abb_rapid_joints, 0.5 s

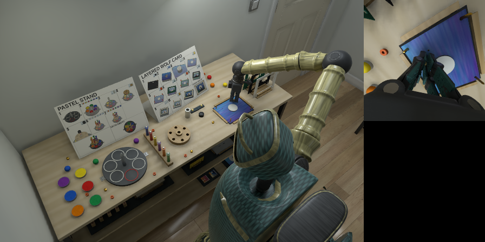R joints 151 60 9 109 -70 -62 -19, 633 -528 35, -1 0 -100, -67 74 1, 5. Torso joints 541. Base. Camera -134 490 1257, 51 -41 -76, -62 -79 0
MoveAbsJ [151.4,59.9,9.0,108.8,-69.5,-61.7,-18.8], vmax, fine, tool0;
g_MoveTo 5.0;
Set_torso [540.9];
Set_base [0.0,0.0,0.0];

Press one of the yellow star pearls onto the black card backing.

MoveAbsJ [149.6,59.6,9.1,108.7,-69.9,-60.1,-18.5], vmax, fine, tool0;
g_MoveTo 0.2;
